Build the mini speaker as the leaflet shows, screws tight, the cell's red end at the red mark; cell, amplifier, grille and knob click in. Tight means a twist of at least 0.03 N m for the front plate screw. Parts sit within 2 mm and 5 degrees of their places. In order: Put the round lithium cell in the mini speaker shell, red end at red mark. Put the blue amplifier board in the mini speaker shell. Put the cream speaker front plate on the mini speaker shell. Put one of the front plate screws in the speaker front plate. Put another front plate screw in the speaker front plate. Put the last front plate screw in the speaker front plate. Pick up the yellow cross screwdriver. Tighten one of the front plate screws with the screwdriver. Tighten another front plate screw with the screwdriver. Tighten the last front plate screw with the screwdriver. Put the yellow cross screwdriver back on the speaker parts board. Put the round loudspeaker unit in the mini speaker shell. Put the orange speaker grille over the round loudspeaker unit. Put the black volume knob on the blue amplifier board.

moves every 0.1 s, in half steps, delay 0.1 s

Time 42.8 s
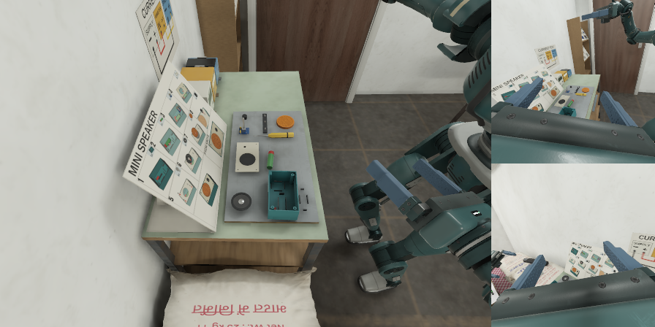C552 R548545409420507441440486579110e620583498 L560586313464507593587538531110e626640274

hold
B505500497
B518500488
B534500477
B546500468
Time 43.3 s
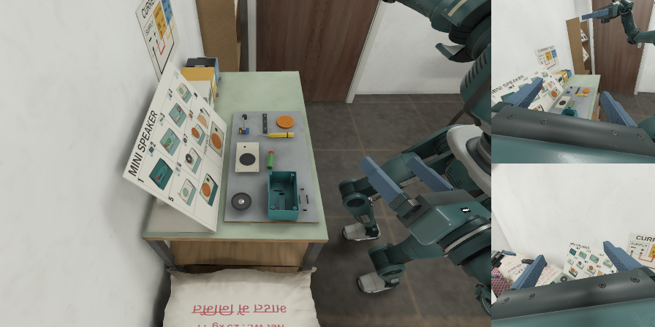C552 R545545411419507442442486580110e619583498 L555586315466507594588538529110e622640274

B552499465
B551499466
B542499471
B527500481
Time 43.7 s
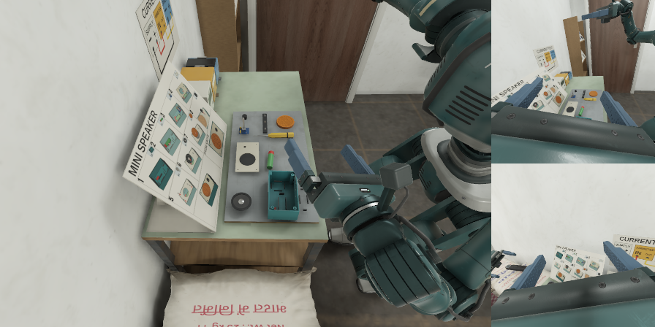C552 R526545423413508452451486586110e610583501 L525586325476507597591538519110e586640278

B511500492
hold
hold
hold
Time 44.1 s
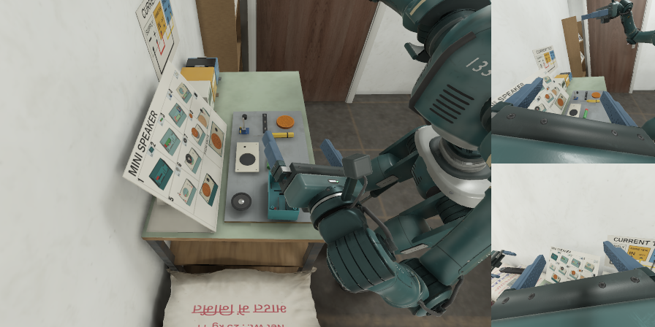C552 R524545424412507453452486587110e609583501 L523586327478507597591538518110e582640279

hold
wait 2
E503500
E516502
E535504
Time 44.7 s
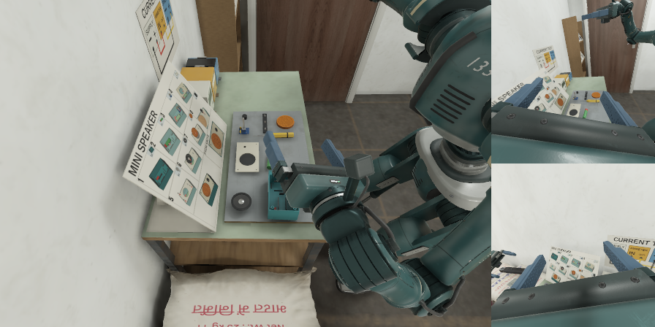C552 R524545424412507453452486587110e609583501 L523586327478507597591538518110e582640279

E546506
E538505
hold
hold
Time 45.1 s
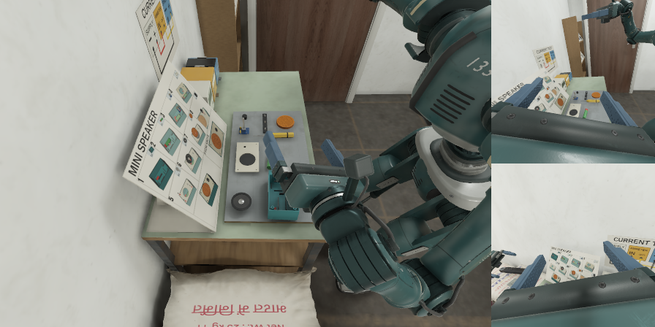C552 R524545424412507453452486587110e609583501 L523586327478507597591538518110e582640279

hold
hold
hold
hold
R500520502498502490460 L500514512491500497460
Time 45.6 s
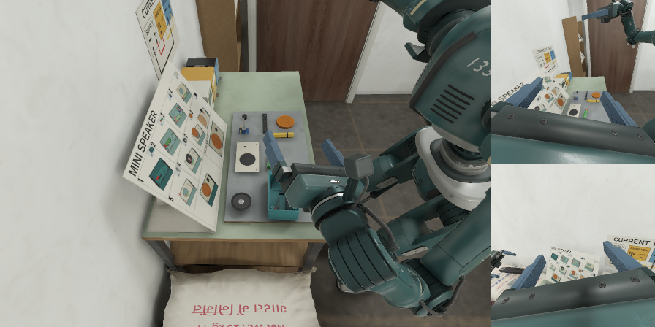C552 R524545424412507453452486587110e609583501 L523586327478507597591538518110e582640279

R499542504498504478460 L499532529479500496460
R499572508498510464460 L498554549464500492460
R502598512498514454460 L497572563454500490460
R506618513500518445460 L496586572445498487460e473478495
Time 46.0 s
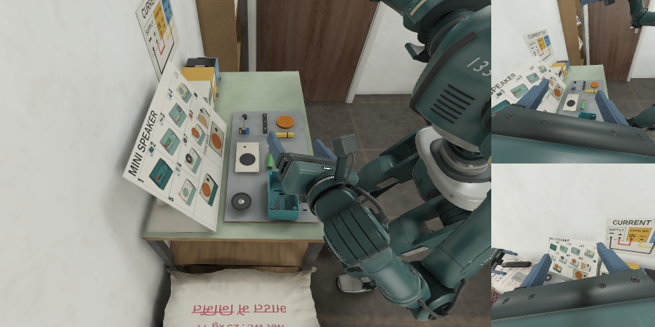C552 R524559426413528458456498590078e609583501 L522597337479531593593536509080e581638276

R511628514504520442462 L497590574441498486460e461472507
R517632513508520444500 L497590574441498486466e451468519
R523636514513520445500 L499590573439500486500e443466534
R525636516513522447500 L500588571439500486500e438458537
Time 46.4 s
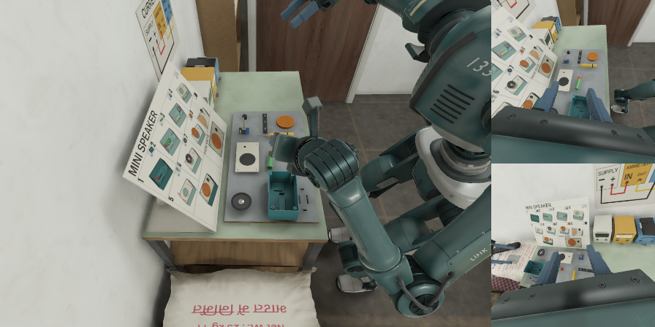C552 R527584428425560471469507595046e606585500 L521614351483565574596528498048e574633278

R522634521511524449500 L498586571439498486500e434446542
R519634527509530450500 L498586571439498486500e432434551
R514626532508534452500 L500582569441498488500e432426565
R508610533507534460500 L499578565443498488500e437422578
